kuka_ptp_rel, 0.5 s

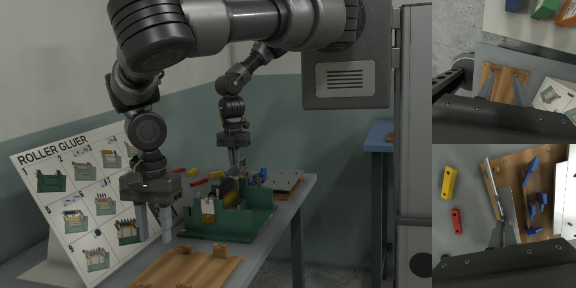R joints 83 53 -120 97 -55 -9 47, 457 -421 76, 0 0 -100, -100 8 0, 6. L joints 94 61 -120 121 -66 -12 52, 390 398 161, 0 1 -100, 100 -9 0, 38. Torso joints 859. Base. Camera -8 1212 527, 30 -93 -21, -95 -29 -7

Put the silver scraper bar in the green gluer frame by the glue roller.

R: PTP_REL {A1 5.99, A2 -5.64, A3 4.67, A4 11.28, A5 -10.11, A6 0.14, A7 16.75}
R: GRIP(0.5)
L: PTP_REL {A1 0.06, A2 -0.38, A3 -1.00, A4 -0.43, A5 0.94, A6 -0.21, A7 -0.22}
SET_torso({t1 3.4})
